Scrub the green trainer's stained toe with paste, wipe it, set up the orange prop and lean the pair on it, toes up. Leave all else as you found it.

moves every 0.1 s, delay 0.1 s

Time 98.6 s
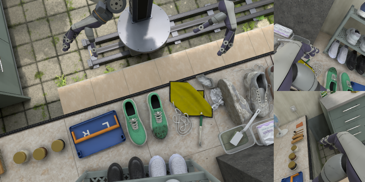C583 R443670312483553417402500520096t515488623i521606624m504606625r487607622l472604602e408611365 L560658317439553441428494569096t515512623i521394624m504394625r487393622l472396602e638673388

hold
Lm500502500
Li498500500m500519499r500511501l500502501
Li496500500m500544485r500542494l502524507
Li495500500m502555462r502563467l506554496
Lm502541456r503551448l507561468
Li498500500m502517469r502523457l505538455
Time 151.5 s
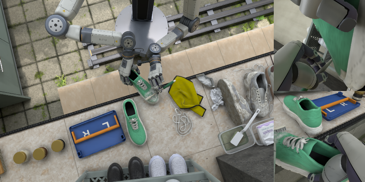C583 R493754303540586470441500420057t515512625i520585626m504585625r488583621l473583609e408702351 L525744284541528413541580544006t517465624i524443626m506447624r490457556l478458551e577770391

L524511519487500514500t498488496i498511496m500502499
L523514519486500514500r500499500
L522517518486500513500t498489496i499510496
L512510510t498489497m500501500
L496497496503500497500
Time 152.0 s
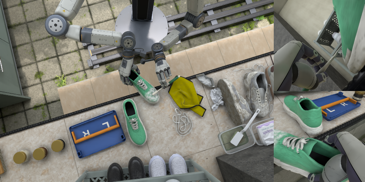C583 R493754303541586470441500419057t515512625i520585626m504585625r488583621l473583609e408702351 L536749293535517408522594526006t517466624i524442626m506447624r490457556l478458551e586770400

L484487486511499489500
L478485482514500486500
L477488482514500486500i498509497
L477491481514501486500t497490497m499500500e483496477
L487496489t497491497i498508497e495495482
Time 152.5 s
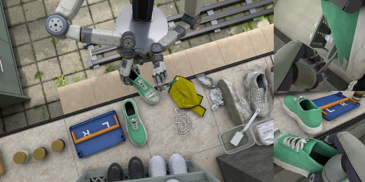C583 R493754303540586470441500420057t515512625i520585626m504585625r488583621l473583609e408702351 L529745287539525411535585539006t517466625i524442626m506447624r490457556l478458551e579771396

L505502504498500502500t497492497e509499501
L518509516490500511500
L524512519486500514500t498492497i499509497
L523514519486500514500t498489496i498511496m500502499
L522517518486500513500t498486496i498512496m500503499
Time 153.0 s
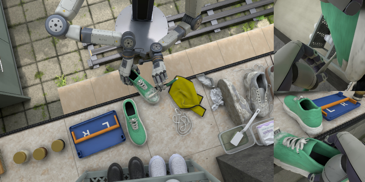C583 R493754303541586470441500419057t515512625i520585626m504585625r488583621l473583609e408702351 L531746289537523410530588535007t517466624i524442626m505446624r490457556l478458551e582770397

L517514514486499513500t497485495i498513495m500503498
L509506507487498514500t497484495m500503498
L502499502489498515500t497486495
L500497500490497515500m500503499
L500495496492497514500t500487496i497510497
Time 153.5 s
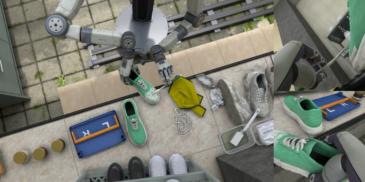C583 R493754303541586470441500419057t515512625i520585626m504585625r488583621l473583609e408702351 L538750294535510407506599513005t515465624i525444625m506446624r490457556l478458551e584770400

L501490490494498513500
L502489490497498510500i498508497m500506497
L502494494t502492498i499506498m500503499
L500498499t503493498i499505498
L500500500500500500500t503493498m500502499
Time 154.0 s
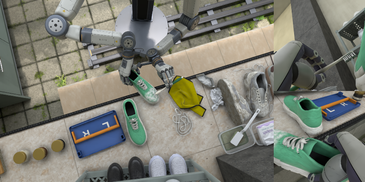C583 R493754303541586470441500419057t515512625i520585626m504585625r488583621l473583609e408702351 L538747291537509407486599504005t513466624i524445625m506445625r490457556l478458551e577771396

Lt503494498i499504498r500501501l501500501
L500500500
Lt502493498
L497500498503500495500t502491498i498506498m500503499
L494501495506499491500t502489497i498507498m500504498r500500499
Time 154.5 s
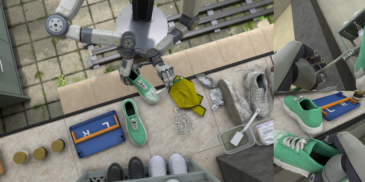C583 R493754303541586470441500419057t515512625i520585626m504585625r488583621l473583609e408702351 L538747291537508407486599504006t514466624i524445625m506445625r490458557l478458552e577771396

L493501494508499489500r500499499l500500499
L493501494509499488500
L496502496510502487500t503490497
L499502499511505486500t503491498m500503499
L501501501512506486500
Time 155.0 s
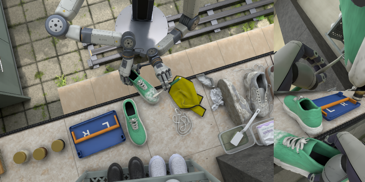C583 R493754303541586470441500419057t515512625i520585626m504585625r488583621l473583609e408702351 L535748288539514409506598518006t515466624i524445626m506445624r490457556l478458551e578771395

L500500499512505485500i498506497m500501499
L492496492513504485500t501492498
L483491485513502485500m500499500e490498487
L477489482513501485500t499491497i499508497e482498479
L478492483512500487500t498488496i499510497m500502499
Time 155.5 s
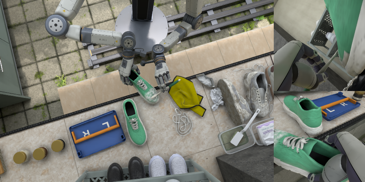C583 R493754303540586470441500420057t515512625i520585626m504585625r488583621l473583609e408702351 L532746286537525411532587538007t518466625i523443626m506446623r490457556l478458551e581770396

L494499496503500497500t499486496m500503499
L513505510494500507500t499486496i498512496m500504499
L523510519488500513500t499487496i497511496
L525512520487500514500t498489496i497511496m499503499
L523516518487500514500t497491497i498510497m499501499
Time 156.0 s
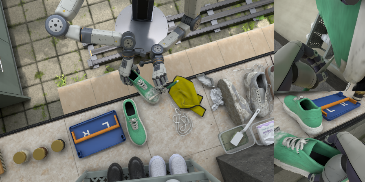C583 R493754303541586470441500419057t515512625i520585626m504585625r488583621l473583609e408702351 L532746285538526411532587538006t518465625i524442626m507447624r490457556l478458551e580770396

L519515515488500512500t497492498i499509497
L504504504497500503500i499508497m500499500
L489491491507500492500
L480485483512499486500t497492497
Ri501486499r499496500l500499500 L477487482513500485500
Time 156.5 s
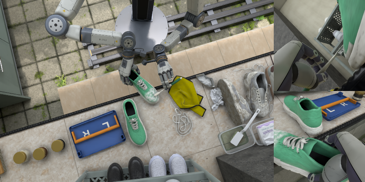C583 R493754303540586470441500419057t515512625i520585626m504585625r488583621l473583609e408702351 L537749289535520409523593529007t517466625i524443626m506446624r490457556l478458551e584770400

L477490481513500485500l501500501e480498479
L480493483512500487500t498490497i499509497m500502500e488494476
L495499496503501497500t498487496i498510496m500503499
L513505511494501507500t498485495i498511496m500504498
L523510519489500513500t498486496l500500499
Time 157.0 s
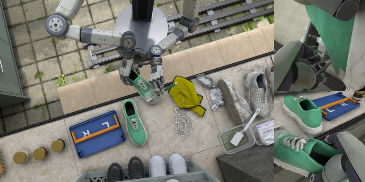C583 R493754303540587470441500420057t515512625i521585626m504585625r487583621l473583609e408702351 L527744282540529413540580545006t516466624i524443626m506447624r490457556l478458552e577769391

L524513519487500515500t498487496i498511496m500503499
L522516518487500515500m500502499
L520517517487500514500t497488496i498510496
L513510511487499514500t497489496m500501499
L505502504489497515500t497490497i499509497
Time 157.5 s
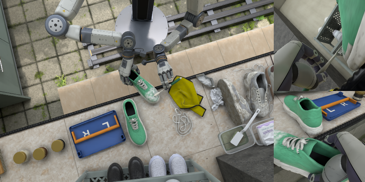C583 R493754303541586471441500419057t514512625i521585626m504585625r487583621l473583609e408702351 L538751291534519408518595526006t517466625i523442626m506447624r490457556l478458551e585770401

L500497500490496515500i499509497
L499496499491497515500t499488496i499509497m500503499
L501493494494497515500m500504498
L503490489497497514500t501492498i499505498m500503499e488499485
L502491491499498509500t502492498e495498487
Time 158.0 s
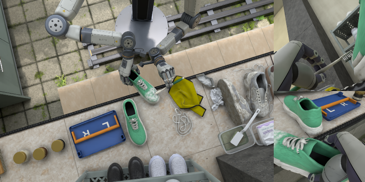C583 R493754303541586470441500419057t514512625i521585626m504585625r487583621l473583609e408702351 L539750291535512407490599509005t513466624i524445625m506445624r490457556l478458551e578771399

hold
L500500500t502492498
hold
Lt503492498
L499500499502500498500i499504499
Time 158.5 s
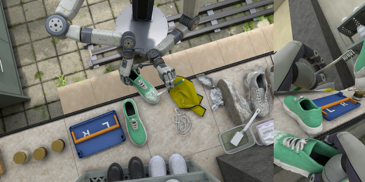C583 R493754303541586470441500419057t514512625i521585626m504585625r487583621l473583609e408702351 L540747289535514407482598508006t514466624i524445625m506445624r490457556l478458551e577771395

L496500497506498493500l500500501
L494501495508497490500
L493501495509497489500e498499496
L495501496509499489500t502493498e506497495
L498500498508502489500r500501501
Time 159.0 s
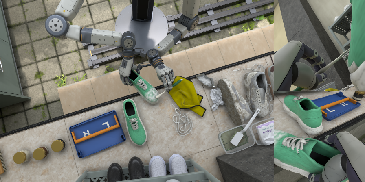C583 R493754303541586470441500419057t514512625i521585626m504585625r487583621l473583609e408702351 L538748287540518410493598517006t515466625i524444626m506446624r490457556l478458551e576771394

L501501500507505490500m499502499
Rt501529494r501495499l500501500 L502501501507506491500
L501501500508506491500
L501501500508506490500
L496498496509505489500
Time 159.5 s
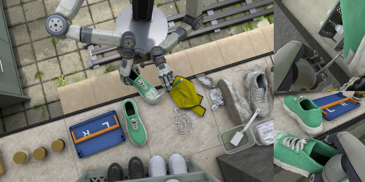C583 R493754303541586470441500419057t515512625i521585626m504585625r487583621l473583609e408702351 L538749287537524410513594531007t516467625i524444626m506446624r490458557l478458552e583769395

L487493489511503487500t499491497i498507497r500500499l501500500
L479489483513501486500t499489497i498508497
L476490481513500485500t499488497i498509497m500501500r500499499
Lt499486496i499510496m500502499
L504502503498500502500m500503499l500500499
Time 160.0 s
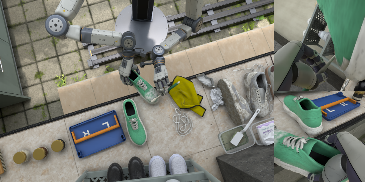C583 R493754303540587470441500420057t516513625i521585626m504585625r487583621l473584609e408702351 L531745281540533415534581547006t517466625i523443626m505447624r490457557l478458551e580768389

L519508515491500511500t499488496
L524511519488500514500t498490497i498509497m500502499
L523514519487500515500
L521516517487500515500t497491497m500501499
L512510510
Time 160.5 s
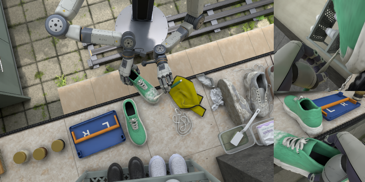C583 R493754303541587470441500419057t515512625i521585626m504585625r488583621l473584609e408702351 L538749286536527411521591536006t518466625i524442626m506447624r490457556l478458551e585769397

L496497497502500496500
L483487486510500488500e489500485
L478486482513500485500
L477489482513500485500t497489497
L478491482513500485500
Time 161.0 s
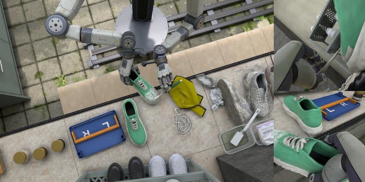C583 R493754303540587470441500420057t516513625i521585626m504585625r487583621l473584609e408702351 L535747284537529412526588540006t517467625i524443626m506447623r490457556l478458551e583769395

hold
L504502503498501502500
L519508515491500511500
L524511519488500514500
L523514519487500515500t497491497
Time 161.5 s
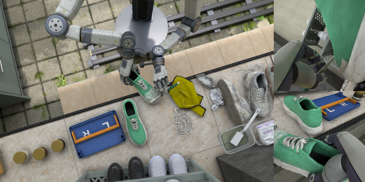C583 R493754303540587470441500419057t515513624i521585626m504585625r487583621l473584609e408702351 L533746282539532413531584544006t517466625i524442626m506447623r490457556l478458551e580770393

L522517518487500515500m500501500
L517513514488499514500t496492497i499508497
L509506507489498513500
L502500502490497513500
L500498500491496513500t498489496i498508497m500502499
